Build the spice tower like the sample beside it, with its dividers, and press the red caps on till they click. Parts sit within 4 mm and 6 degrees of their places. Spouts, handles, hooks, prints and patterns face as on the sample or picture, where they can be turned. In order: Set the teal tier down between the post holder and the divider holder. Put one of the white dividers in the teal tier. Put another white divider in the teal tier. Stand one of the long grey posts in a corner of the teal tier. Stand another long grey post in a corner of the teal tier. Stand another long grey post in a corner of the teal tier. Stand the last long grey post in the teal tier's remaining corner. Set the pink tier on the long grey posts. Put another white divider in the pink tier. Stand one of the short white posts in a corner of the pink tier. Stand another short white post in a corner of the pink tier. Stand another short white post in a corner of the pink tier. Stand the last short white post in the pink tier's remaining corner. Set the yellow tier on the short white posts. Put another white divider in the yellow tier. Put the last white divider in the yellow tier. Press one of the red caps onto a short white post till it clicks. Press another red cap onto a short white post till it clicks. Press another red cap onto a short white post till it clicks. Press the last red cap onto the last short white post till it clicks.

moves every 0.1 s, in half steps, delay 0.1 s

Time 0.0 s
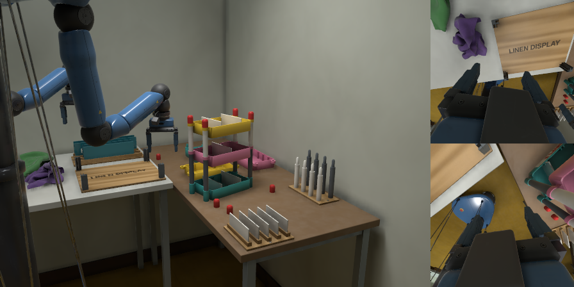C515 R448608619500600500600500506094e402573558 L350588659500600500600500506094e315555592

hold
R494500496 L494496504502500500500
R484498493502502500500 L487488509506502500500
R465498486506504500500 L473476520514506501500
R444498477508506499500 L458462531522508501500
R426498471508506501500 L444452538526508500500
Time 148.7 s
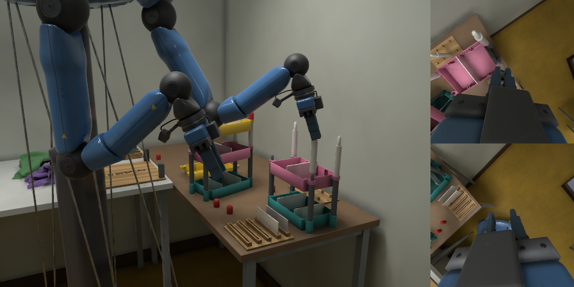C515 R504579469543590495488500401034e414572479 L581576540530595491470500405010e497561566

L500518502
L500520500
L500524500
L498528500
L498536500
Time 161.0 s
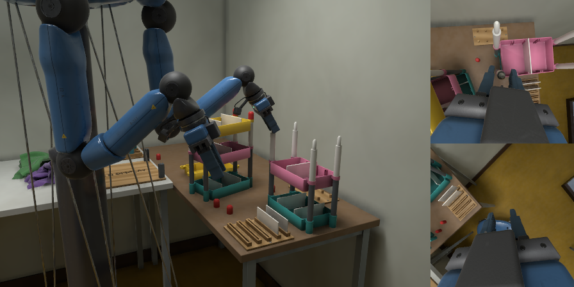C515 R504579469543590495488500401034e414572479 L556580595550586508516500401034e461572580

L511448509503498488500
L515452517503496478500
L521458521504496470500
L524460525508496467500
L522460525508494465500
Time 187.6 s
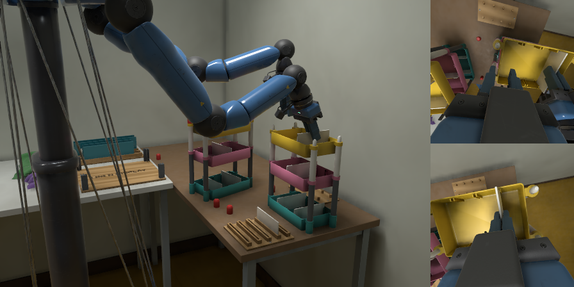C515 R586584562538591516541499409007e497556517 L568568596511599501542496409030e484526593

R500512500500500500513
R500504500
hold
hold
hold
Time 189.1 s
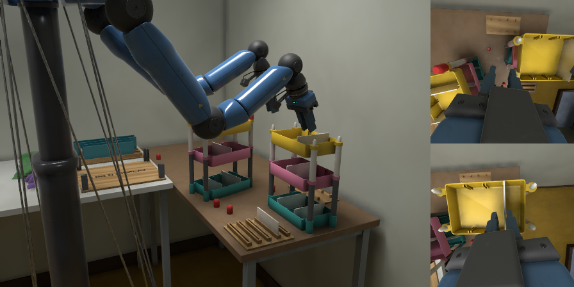C515 R577573560534591523559499419020e494558515 L553566611531595506523499403030e465549598

R447496485498464502500 L466494528505510488500
R449502487498466502500 L481498517503506492500
R451512487500464502500 L493500508
R455520487500464502500
R457528489500466500500
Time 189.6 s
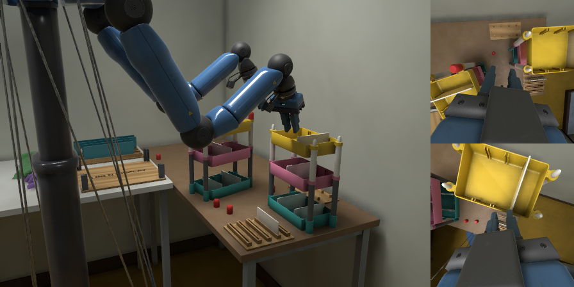C515 R562574557523592533583499444020e487563509 L548565615539592506517500402030e459554600

R459540491500466500500
R463556490500464500500
R467570490500464502500
R471576490500464502500
R475580490500464500500
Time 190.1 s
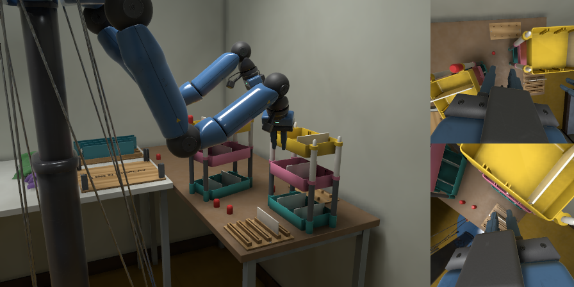C515 R553591554510592539597500476020e478567503 L548565615538592507517500402030e459554600

R477582487500466500500
R479582485500466500500
R483582483500464500500
R487582481500464500500
R487582479500466500500
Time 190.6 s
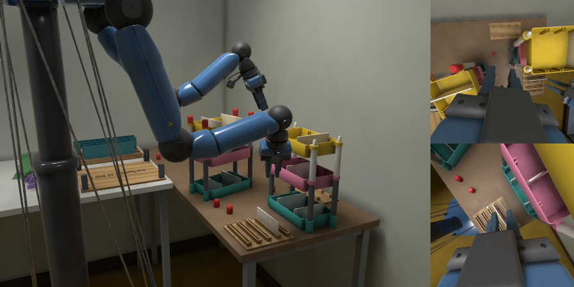C515 R547614550496591540600500510020e475569500 L548565615538592507517500402030e459554600

R487582479500466500500
R489580481500466498500
R491572483500470498500
R493550486500478500500
R496530492500486500500
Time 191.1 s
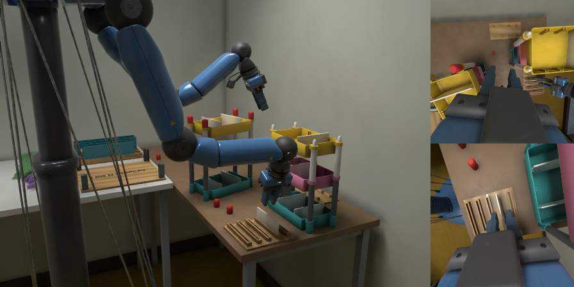C515 R544634545484591538593500538020e478568500 L548565615538592507517500402030e459554600

R496514496
hold
hold
hold
R498512500498498500500
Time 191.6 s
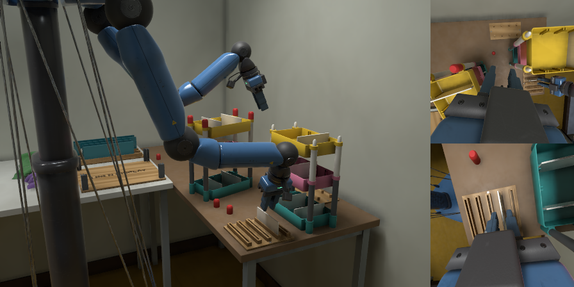C515 R544636544484591538592500540020e478568500 L548565615538592507517500402030e459554600

R498526500
R500538502
R500546500
R498540500
R498528498
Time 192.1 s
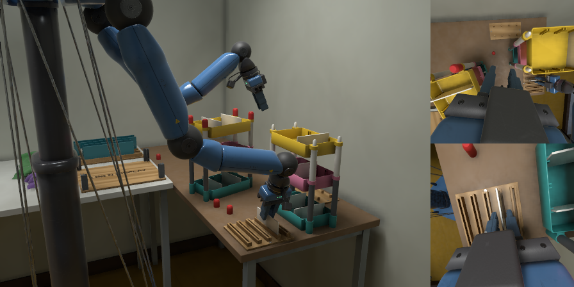C515 R544647545483591537591501541020e481566501 L548565615538592507517500402030e459554600

R500512500500500498500
R500502500
hold
R500500500500500500480
hold
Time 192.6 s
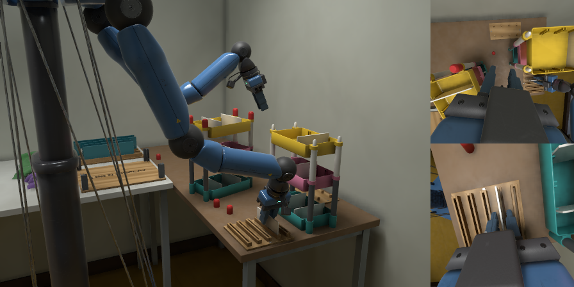C515 R543648545483592537591500541020e481566502 L548565615538592507517500402030e459554600

hold
hold
hold
hold
R500496500
R500486500
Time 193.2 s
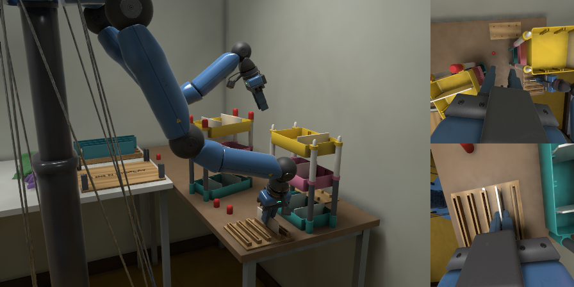C515 R544648545483592537591500541007e482566502 L548565615538592507517500402030e459554600

R498470500
R496448506500506500500
R493432514500512500500
R490420529500522500500
R485412543500530502500
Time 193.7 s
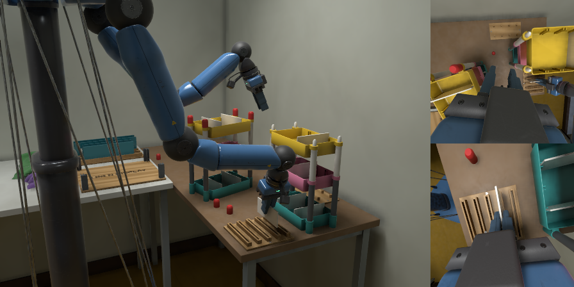C515 R543635547487592537594500535007e474569500 L548565615538592507517500402030e459554600

R483408547500534502500
R485408549500536500500
R485410547500536500500
R485410547500536502500
R485410547500536502500
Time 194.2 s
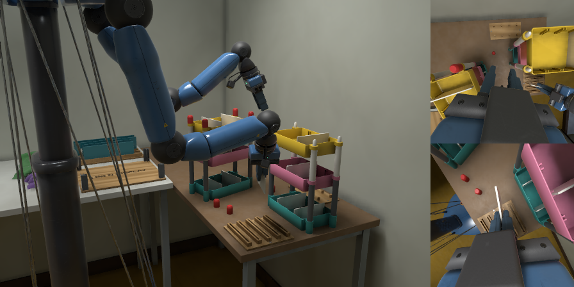C515 R539610560500592539600500502007e469570502 L548565615538592507517500402030e459554600

R487408545500534500500
R493408543502534500500
R501406540502536500500
R508404538502534500500
R516406535504534500500
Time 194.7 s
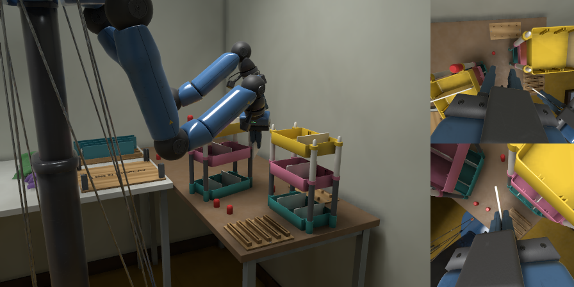C515 R537584571513592537595500468007e474568510 L548565615538592507517500402030e459554600

R526416532504534500500
R536430528502534500500
R546452525502536500500
R554472523502536498500
R561488518500534498500
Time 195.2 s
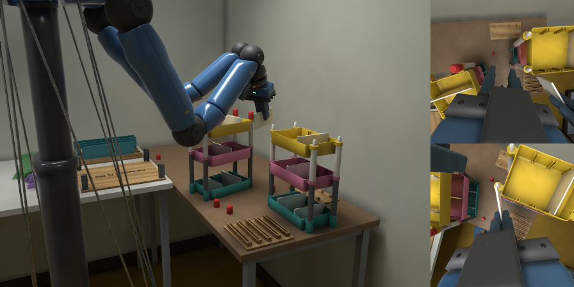C515 R549565580527591532576500435007e484561521 L548565615538592507517500402030e459554600

R567500516500534500500
R569510516500536500500
R571514514500536500500
R567514514500534500500
R561514512498530500500
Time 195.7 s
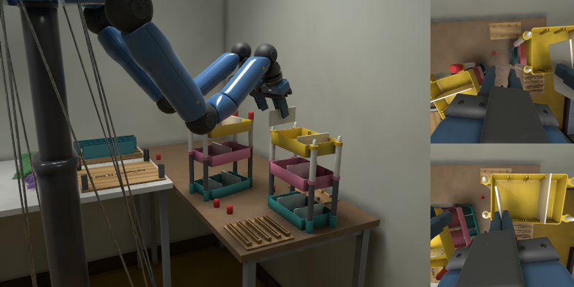C515 R566567584534591522553500415007e493553528 L548565615538592507517500402030e459554600

R543514507498520500500
R522514505500512500500
R508512501
R502508500
hold
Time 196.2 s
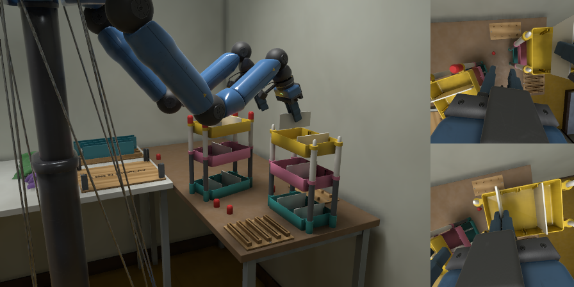C515 R574571586537592516541500409007e496550530 L548565615538592507517500402030e459554600

R500504498
R500502500
hold
hold
R498500500
hold
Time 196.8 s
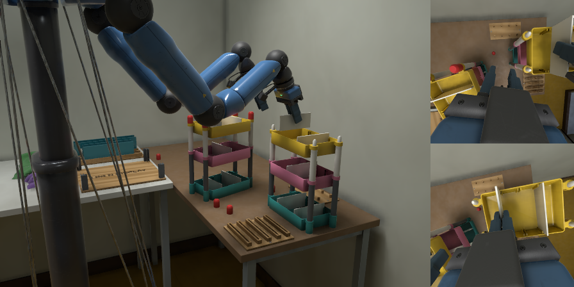C515 R574572586537592516541500409007e496550530 L548565615538592507517500402030e459554600

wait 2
R502500500502500498500
R506502500502500494500
R504504500502500494500
R498504500502500494500
R496506500502500496500
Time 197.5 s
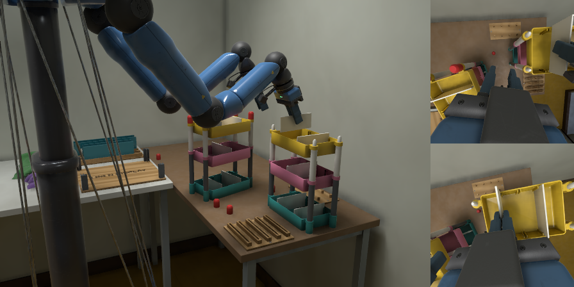C515 R575573586541590517541499409007e495552529 L548565615538592507517500402030e459554600

R498508498
R498508498
R496506498
R496506498
R498506500498500504500
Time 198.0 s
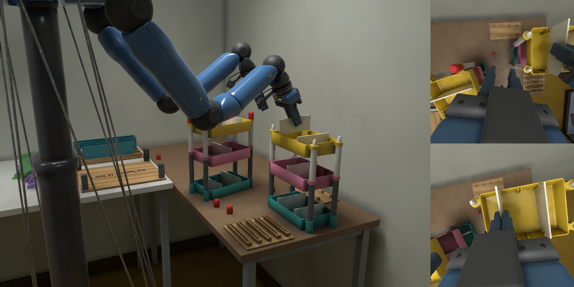C515 R574575585541589518541499409007e493553528 L548565615538592507517500402030e459554600

R500504500
R502504500498500504500
R500508500498500504500
R500510500498500504500
R500506500
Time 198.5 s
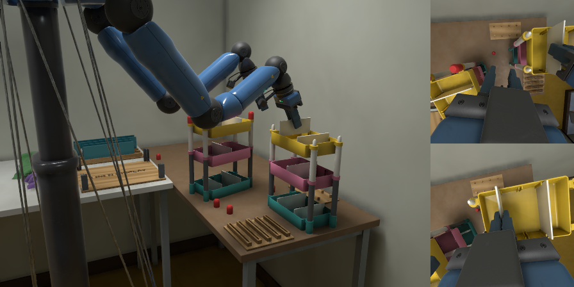C515 R575577585537591516541500409007e495552529 L548565615538592507517500402030e459554600

hold
hold
R500514500
R500528500
R500530500
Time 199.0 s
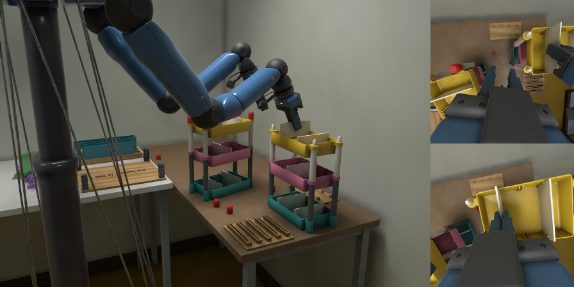C515 R575581586537592516541500409007e494552528 L548565615538592507517500402030e459554600

R500524500
R498518498
R498512500500500500513
hold
hold
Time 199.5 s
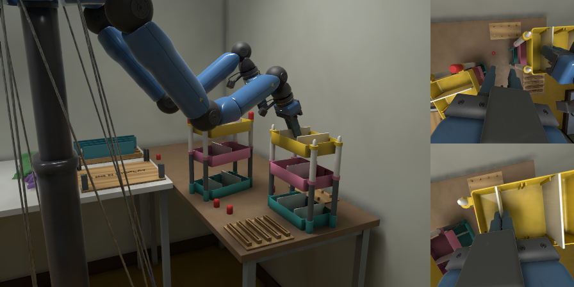C515 R575585586537591516541500409007e493553528 L548565615538592507517500402030e459554600

hold
hold
hold
R500496498 L498498500
R500486498 L490496507502498498500
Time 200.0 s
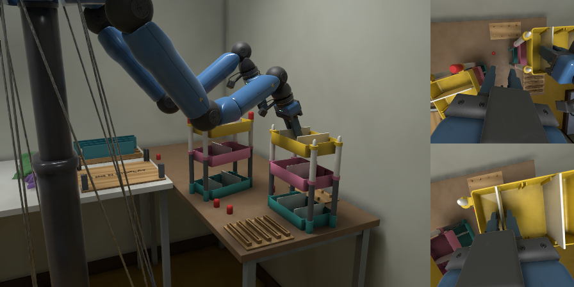C515 R575585585537592516541500409020e493553527 L548565615539592507518500402030e459554600

R498472500 L481492515502496496500
R494456498 L464486530501492492500
R486446495500500500526 L447480543503486490500
R463460486 L435476552503484488500
R438482476 L431474554505482486500
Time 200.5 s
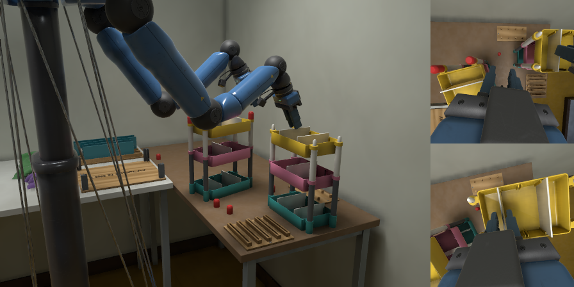C515 R571574584537591516541500409020e493554528 L537561625545588513527500404030e450559602

R420504469 L429472557505482486500
R412520468 L427472557505482486500
R414540475 L429472557507482488500
R423558481 L430472559507482488500
R433574488 L430474559507482488500
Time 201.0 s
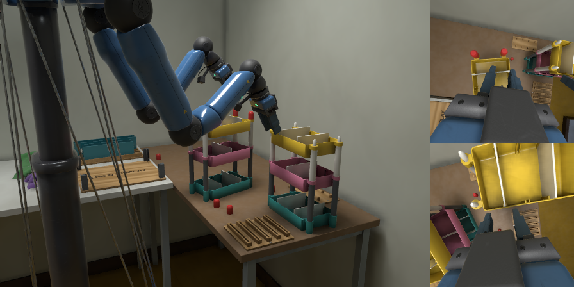C515 R548582577537591516541500409046e476565518 L517553641554580526543500410030e437565604

R442582496 L432474558507482488500
R448584499500502500500 L435474554507482488500
R450586501 L441478548507484490500
R452588501 L458484535506490494500
R454588501 L475490520504494496500
